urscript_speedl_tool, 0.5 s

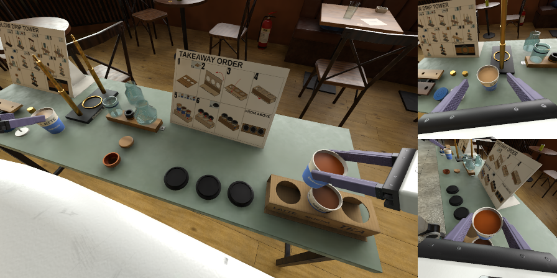R 295 384 222, -53 63 57, 74 1 67, 79. L -670 452 456, 7 58 81, 100 0 -9, 110. Base. Head 23 52. Camera 576, 0 78 62, 100 0 0

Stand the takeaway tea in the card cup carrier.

speedl(in_tool([-0.142, 0.069, -0.160, -0.07, 0.01, 0.06]), a=5) # right
rq_move(115) # right
speedl(in_tool([0.000, 0.000, 0.000, 0.00, 0.00, 0.00]), a=5) # left
rq_move(35) # left
set_base([0.000, 0.000, 0.000])
set_head([0.00, 0.00])
